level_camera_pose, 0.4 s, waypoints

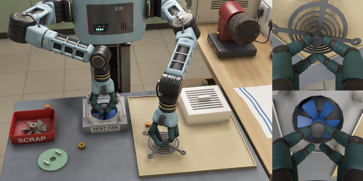R -119 907 1074, 2 100 -9, 98 0 22, 24, tips 18 -19 131, 19 21 131, -19 11 129, -19 -13 129. L 95 914 902, -9 98 -18, 89 0 -46, 14, tips 19 14 130, 19 -16 130, -19 -6 127, -19 5 127. Base. Camera 977, 0 61 79, 100 0 0
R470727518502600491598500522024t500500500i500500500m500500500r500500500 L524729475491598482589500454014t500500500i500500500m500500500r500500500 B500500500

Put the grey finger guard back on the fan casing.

R470727518501600491599500515009t500503500i499495499 L524729475491598482589500454000t500490496i500516493m500508496r500491496
